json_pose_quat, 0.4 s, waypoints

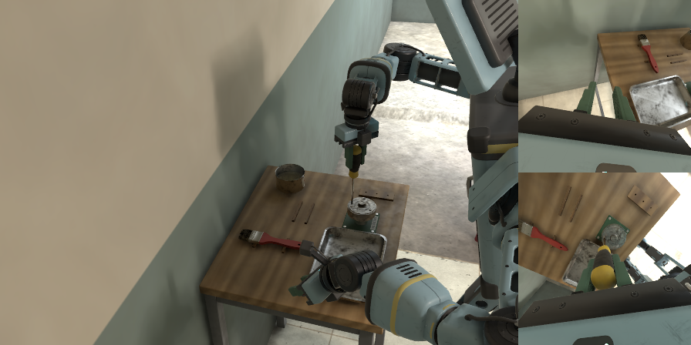R 400 -65 234, 0 0 -100, -70 -72 0, 29. L 438 367 180, 64 -30 -71, -42 -91 1, 31. Base. Camera 209 1133 1053, 30 -76 -57, -94 -33 -7
{"right": {"position": [0.400, -0.065, 0.234], "rotation": [0.002, -0.927, 0.376, -0.001], "gripper": 0.029}, "left": {"position": [0.438, 0.367, 0.180], "rotation": [0.085, 0.902, -0.196, 0.374], "gripper": 0.031}, "base": [0.000, 0.000, 0.000]}

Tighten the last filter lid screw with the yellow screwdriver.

{"right": {"position": [0.398, -0.070, 0.234], "rotation": [0.001, -0.996, -0.088, -0.001], "gripper": 0.001}, "left": {"position": [0.438, 0.367, 0.179], "rotation": [0.085, 0.903, -0.196, 0.373]}}
